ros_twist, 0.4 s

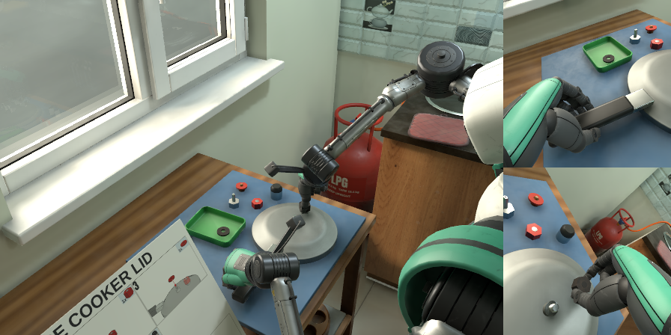R 513 -102 68, -1 -1 -100, 63 -77 0, 9, tips 24 31 124, 15 65 126, 7 45 63, -10 42 56, -22 42 51. L 477 146 45, 9 -40 -91, -99 -13 -4, 26, tips 16 -25 124, 21 -66 125, 4 -66 125, -12 -66 121, -28 -65 109. Base. Camera -2 690 819, 54 -62 -56, -76 -64 -3

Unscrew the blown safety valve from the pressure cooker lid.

right_twist: {linear: {x: -0.002, y: 0.001, z: -0.002}, angular: {x: 0.02, y: 0.01, z: 1.99}}
right_gripper: {position: 0.000}
right_thumb: {thumb_x: -0.004, thumb_y: -0.004, thumb_z: 0.002}
right_index: {index_x: 0.000, index_y: 0.000, index_z: 0.000}
right_middle: {middle_x: 0.000, middle_y: 0.000, middle_z: 0.000}
right_ring: {ring_x: 0.000, ring_y: 0.000, ring_z: 0.000}
right_little: {little_x: 0.000, little_y: 0.000, little_z: 0.000}
left_twist: {linear: {x: 0.000, y: 0.000, z: 0.000}, angular: {x: 0.00, y: 0.00, z: 0.00}}
left_gripper: {position: 0.011}
left_thumb: {thumb_x: 0.000, thumb_y: 0.000, thumb_z: 0.000}
left_index: {index_x: 0.000, index_y: 0.000, index_z: 0.000}
left_middle: {middle_x: 0.000, middle_y: 0.000, middle_z: 0.000}
left_ring: {ring_x: 0.000, ring_y: 0.000, ring_z: 0.000}
left_little: {little_x: 0.000, little_y: 0.000, little_z: 0.000}
cmd_vel: {linear: {x: 0.000, y: 0.000}, angular: {z: 0.000}}
